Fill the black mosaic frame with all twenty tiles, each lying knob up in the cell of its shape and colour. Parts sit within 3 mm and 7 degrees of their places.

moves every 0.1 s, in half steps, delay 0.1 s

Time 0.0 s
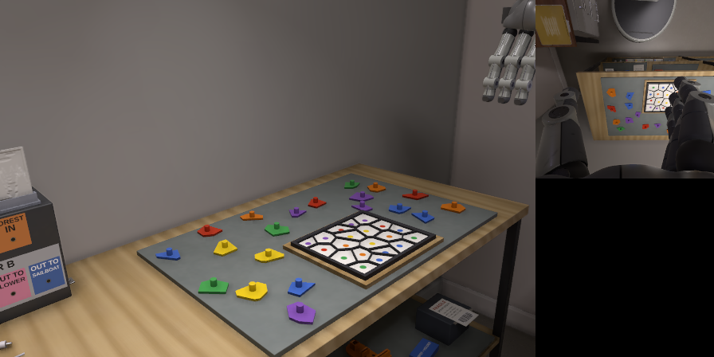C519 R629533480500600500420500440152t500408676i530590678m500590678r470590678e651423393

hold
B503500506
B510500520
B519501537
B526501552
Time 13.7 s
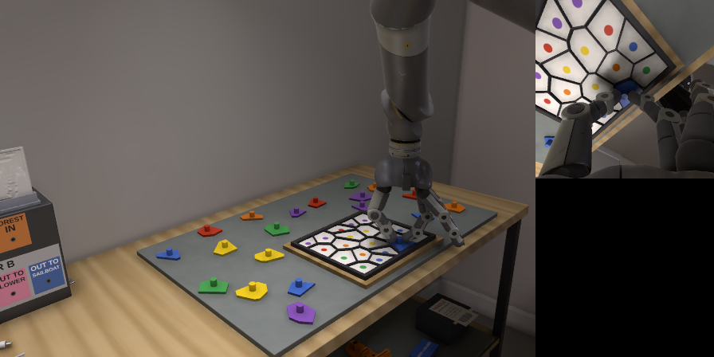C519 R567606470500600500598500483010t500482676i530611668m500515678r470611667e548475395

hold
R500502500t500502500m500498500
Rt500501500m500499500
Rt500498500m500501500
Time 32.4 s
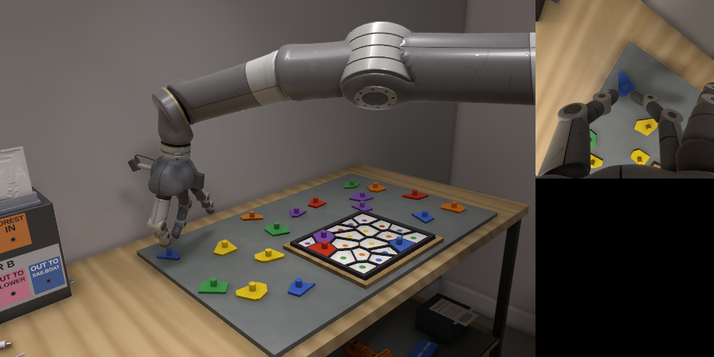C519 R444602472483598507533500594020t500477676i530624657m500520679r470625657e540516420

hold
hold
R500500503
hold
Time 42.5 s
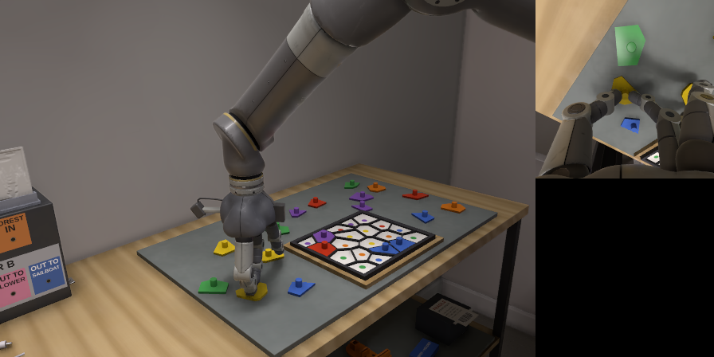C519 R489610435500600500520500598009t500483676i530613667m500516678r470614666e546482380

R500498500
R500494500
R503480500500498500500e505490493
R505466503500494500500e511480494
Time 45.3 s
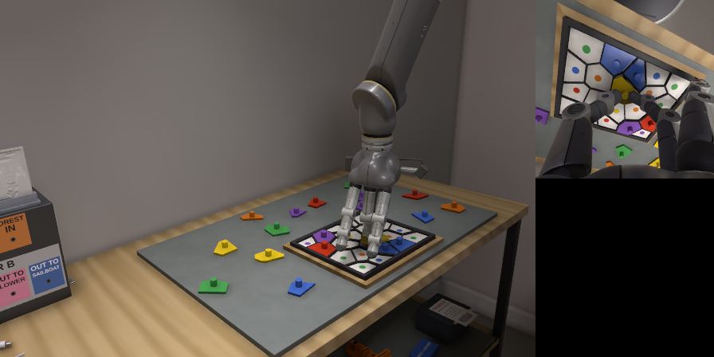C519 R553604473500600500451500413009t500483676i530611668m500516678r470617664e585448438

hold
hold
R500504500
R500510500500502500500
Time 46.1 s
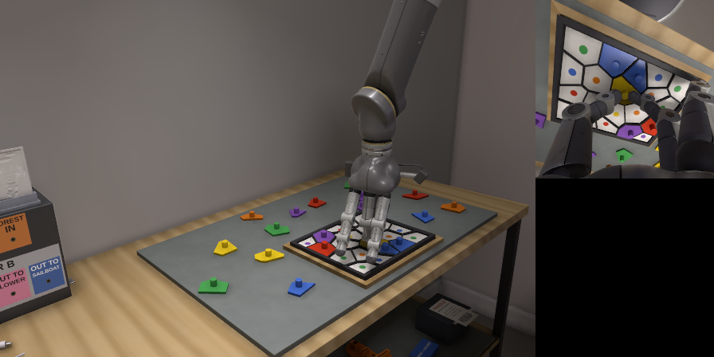C519 R553607473500600500450500413009t500483676i530611668m500516678r470617664e583449440

hold
Ri500505497m500497499
R500502500t500501500i500502499m500499500
Rt500499500i500499500m500501500
Rt500497500m500502500
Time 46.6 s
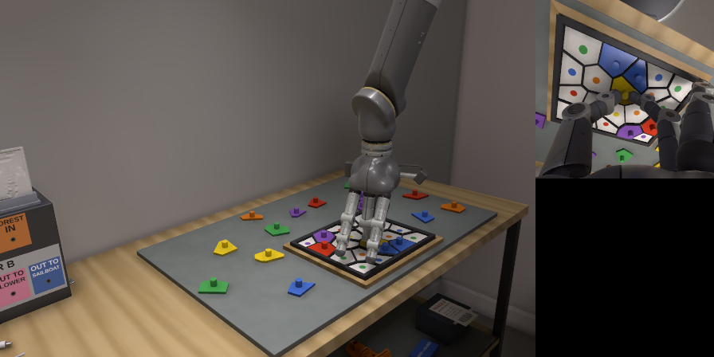C519 R553607473500600500450500413010t500483676i530614666m500516678r470617664e583450440

R500500500t500496500i500497502m500503500
R500498500t500496500i500497502m500503500
R501486502i500498502
R505474506500502500500t500497500i500506496r500503497
R516470523500506500500t500498500i500511491r500505495
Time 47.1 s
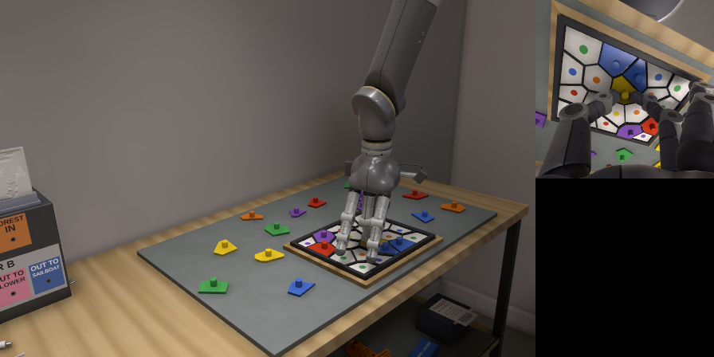C519 R553606473500600500450500413017t500479676i530609669m500520678r470617664e584449439

R526472545500510500500i500508494r500506495
R541480570500516500500i500505496r500505496
R553486585500520500500i500505496r500503497
R559492596500522500500i500505496r500501499e525510541
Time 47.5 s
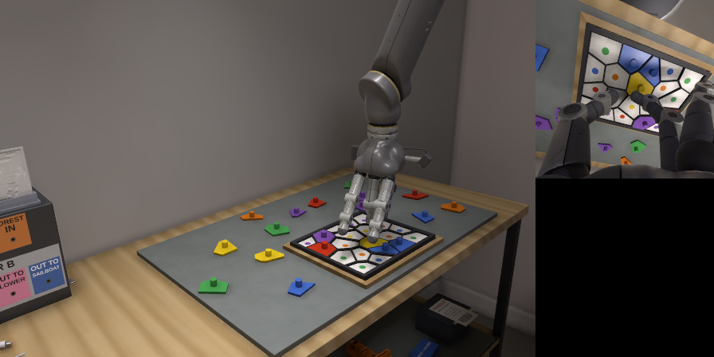C519 R559600482500600500444500417019t500477676i530617664m500520678r470624658e590446441

R560496600500522500500i500505496r500501499e521518545
R562500602500522500500i500505495r500504496e522522546
R563500603500522500500r500504497
R562500602500522500500
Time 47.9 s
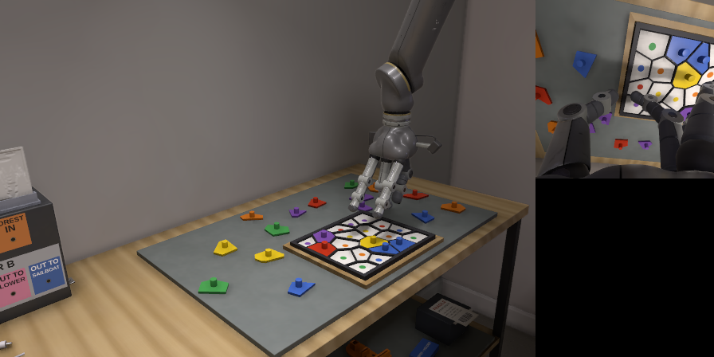C519 R574599507500600500429500430019t500477676i530623659m500520678r470622659e597451454

R562500602502524499500r500502498
R562502602502524499500
R561504597502522499500
R556508591501520502500
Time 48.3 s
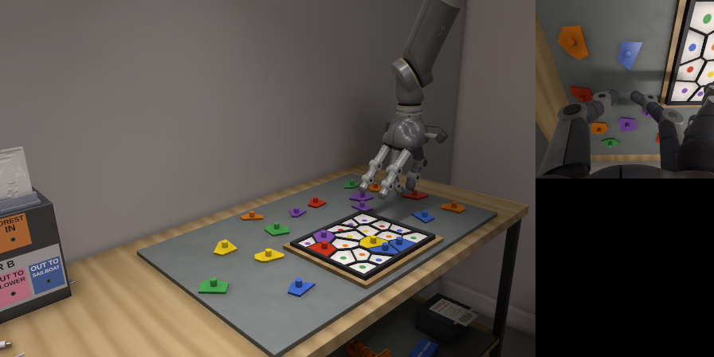C519 R588599530500600499418500443019t500477676i530625657m500520678r470625657e602459465

R550512581501518502500
R539518561502514499500e506540533
R524520540502508499500e500532523
R509512518503504500500
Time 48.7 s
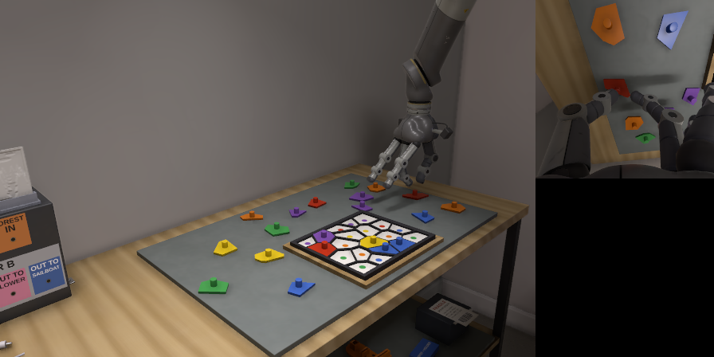C519 R597601545500600499412500453019t500477676i530625657m500520678r470625657e605466472

hold
R500498500
hold
hold
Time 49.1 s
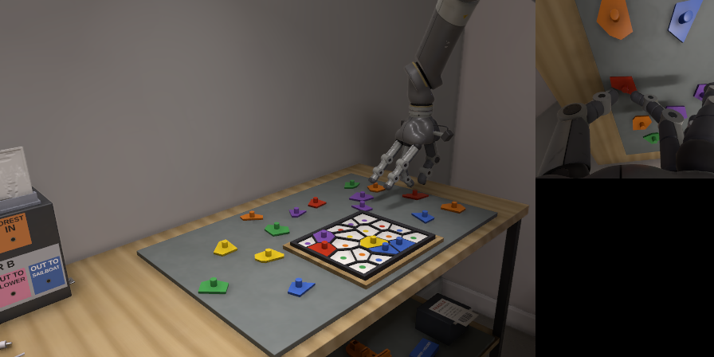C519 R599603547500600500411500455020t500477676i530625657m500520678r470625657e605468474

hold
R500514500
R500526500
R500528500
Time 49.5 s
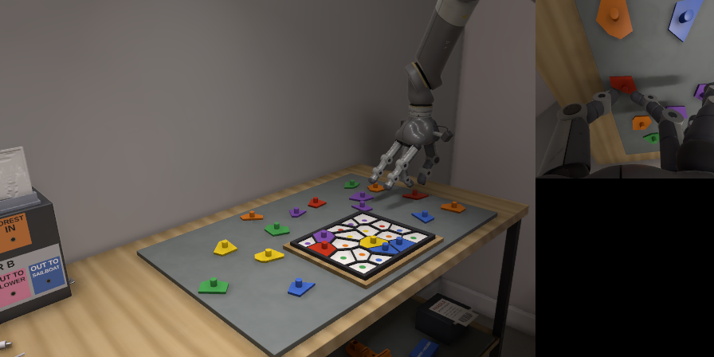C519 R598604547500600500411500455020t500477676i530625657m500520678r470625657e605469474

R500522500t500504500m500496500
R502514499t500505500m500495500
R500506500m500495500
R500502500t500505500m500495500
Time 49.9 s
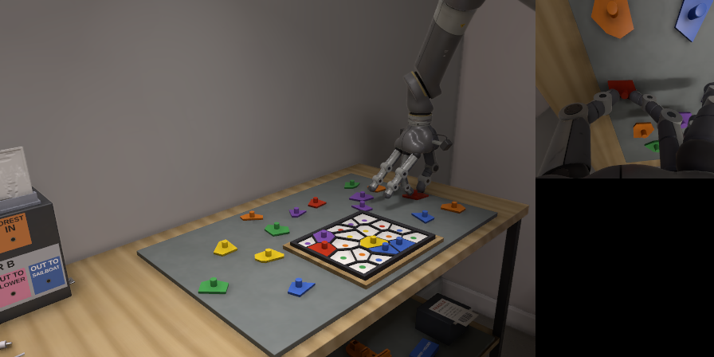C519 R599609547500600500411500455013t500481676i530625657m500517678r470625657e605472476

Rt500502500m500495500
Rt500502499i500498502m500496498r500498502
Ri500495504m500496498r500494505
R500502500t500504499i500494505m500494498r500493506
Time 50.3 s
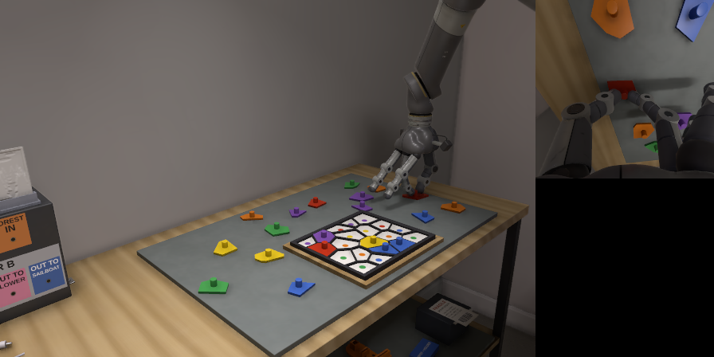C519 R599609547500600500411500455010t500482676i530624657m500515678r470624657e605472476

Ri500493505r500494505
Ri500495504r500493505
Ri500495504
Rr500495503
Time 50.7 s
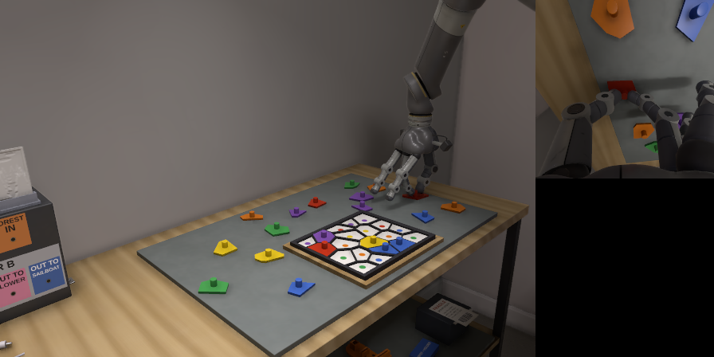C519 R599609548500600500411500455009t500482676i530616664m500514678r470614665e605472476

R500500500i500495504r500497502
R500496500
R499480498500502500500
R496464495500506500500
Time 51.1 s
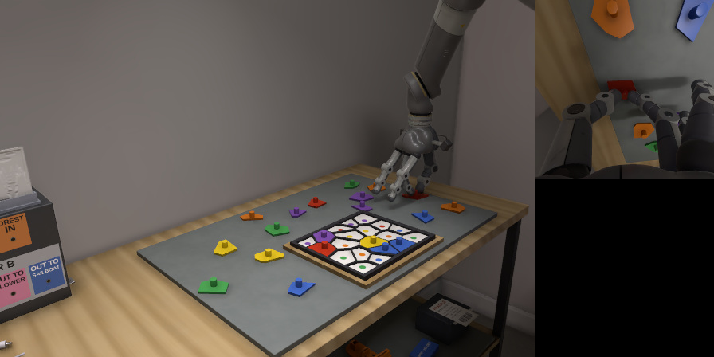C519 R599609547500600500411500455009t500482676i530612667m500515679r470611667e605472476

R486458486500522500500
R471462474500540500500
R457470463500558500500
R448482452497572500500
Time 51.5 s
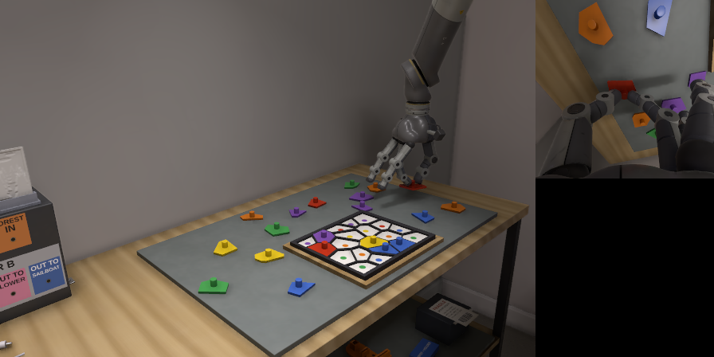C519 R593600542500600501401500483009t500482676i530611668m500515679r470611667e600464468

R443490448497580500500e432488454
R440494445500584500500e427492448
R439498444500586500500
R439500444499586498500
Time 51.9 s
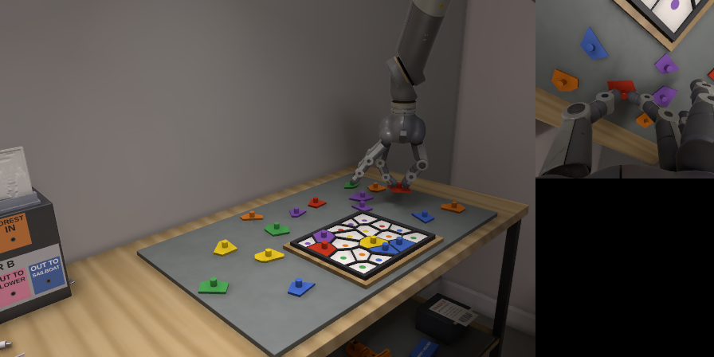C519 R581598532500600500407499538009t500482676i530611668m500515679r470611667e589462460

R439500444499586498500
R439500444500586500500
R439500444500586500500
R439500444498586501500
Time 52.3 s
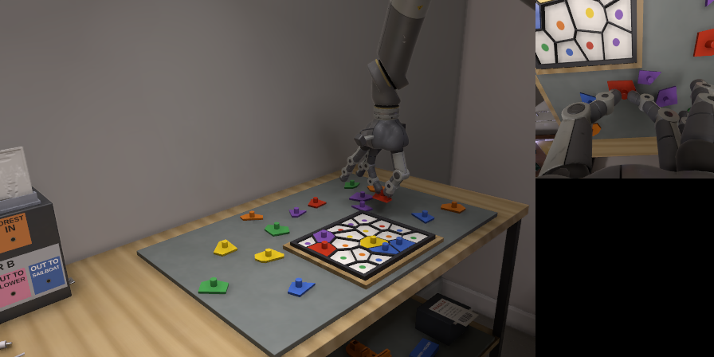C519 R566598518500600500458500591009t500482676i530611668m500515679r470611667e572463444

R439500444498586501500e439518431
R440500445500586500500e440522425
R438500442500586500500
R440502445499586498500
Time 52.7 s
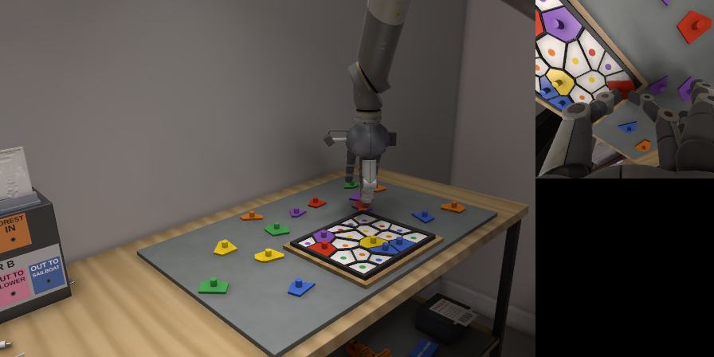C519 R553598505500600500524500597009t500482676i530611668m500515679r470611667e559467428

R444502450500582500500
R448506452500572500500
R459512461500558500500
R470518473498544501500
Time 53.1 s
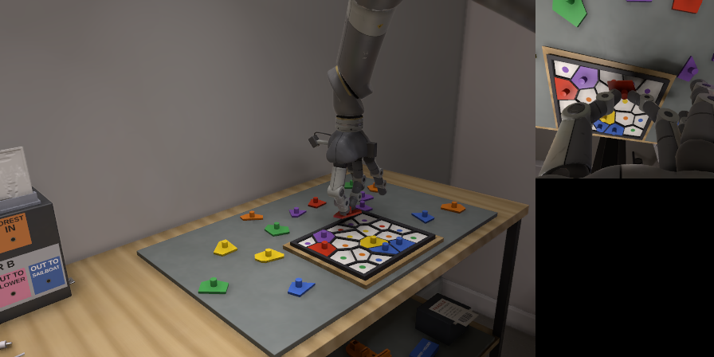C519 R541599495500600500572500570009t500482676i530611668m500515679r470611667e551473415

R483524485498526501500
R492526493500510500500
R497516497500504500500
hold
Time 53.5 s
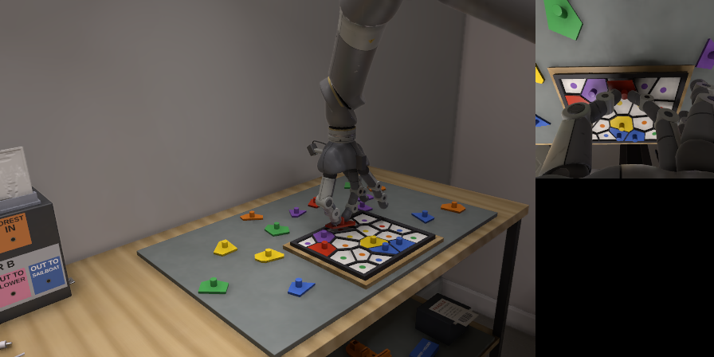C519 R539604492500600500580500560009t500482676i530611668m500515679r470611667e549477413

R501500502
hold
hold
hold
R502504499
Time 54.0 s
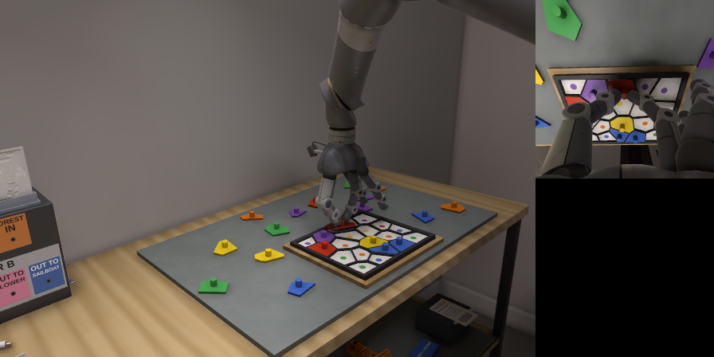C519 R539604493500600500580500560009t500482676i530611668m500515679r470611667e549477413

R499508498
R500512500
R500510500
R500506500501502502500
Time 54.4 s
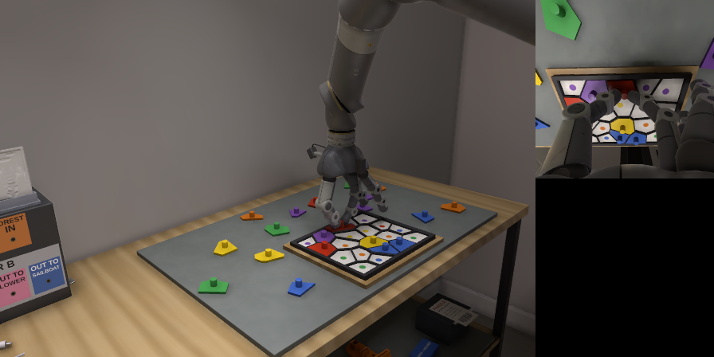C519 R539606492500600500580500560009t500482676i530611668m500515679r470611667e548478414

hold
R500500500500500500500
hold
Rt500503499m500496498
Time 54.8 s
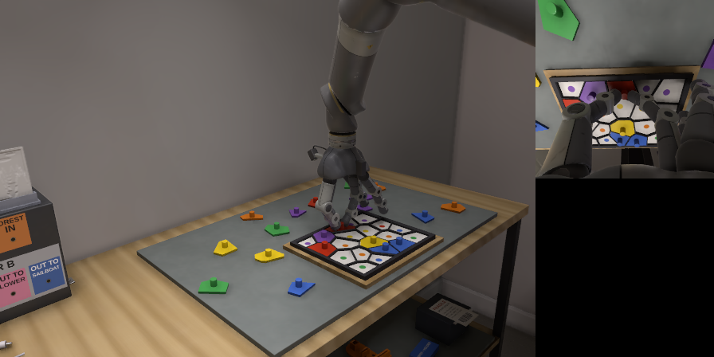C519 R539607492500600500581500559009t500482676i530611668m500515679r470611667e548478414

Rt500501500m500499500
R500502500t500499500m500501500
Rt500498500m500502500
Rt500496500m500503500
Rt500495500m500504500
R500498500t500494500i500507495m500504500r500506495
R500486503t500494500i500510493r500510493
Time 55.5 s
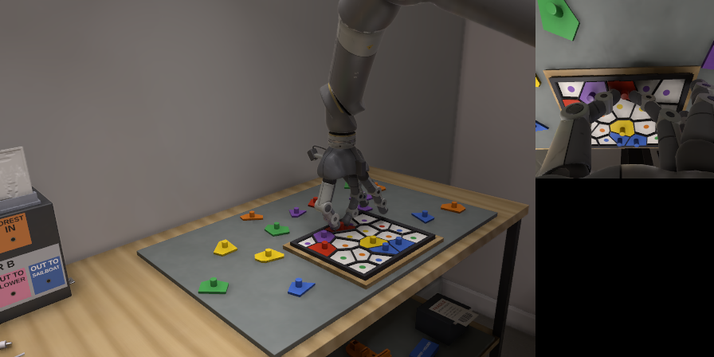C519 R539607492500600500581500559015t500480676i530611668m500518679r470611667e548479414

R499474508t500498500i500510492m500501499r500510492e502494496
R495470529500498500500t500501500i500507494r500507494
R489474553500496500500r500504497
R483480583500494500500i500505496r500503498
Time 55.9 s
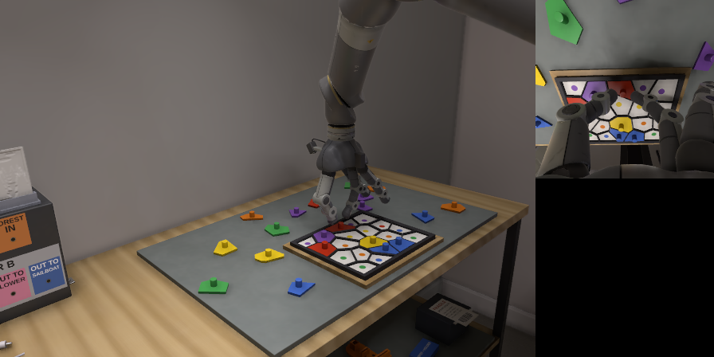C519 R538602495500600500580500560021t500476676i530620661m500520678r470621660e549478414

R479486604500494500500
R478494616500492500500i500504496
R476500617500492500500
R477508611501494502500
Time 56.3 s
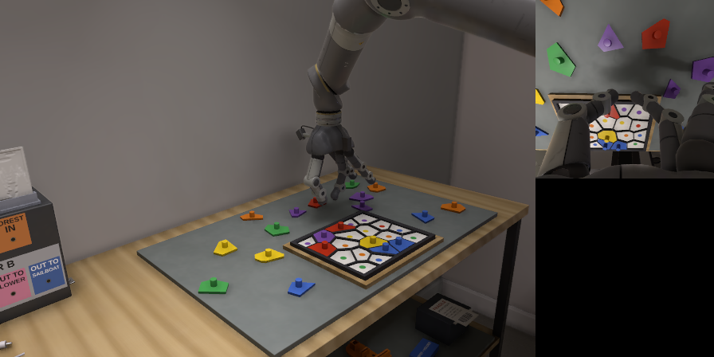C519 R534599517501600500577500564020t500477676i530624658m500520678r470625657e550485430

R480514599501494502500
R484518572501494502500
R489520547
R493514523
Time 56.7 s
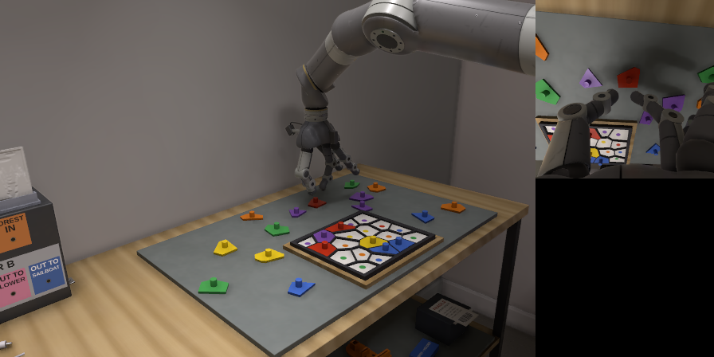C519 R529601538501600499574500567020t500477676i530625657m500520678r470624657e556498449

Rr500500499
hold
Rr500501499
R500502500r500503497
